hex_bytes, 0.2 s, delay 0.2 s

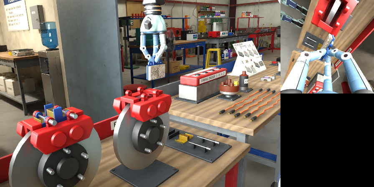R 46 107 879, -1 100 -3, -71 2 70, 1, tips 0 -11 146, 6 4 145, -5 5 145. Base. Camera 1226, -1 26 97, 100 5 0

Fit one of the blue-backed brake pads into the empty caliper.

9C77C086182084F7FFE99800800800800800800800800800800800800
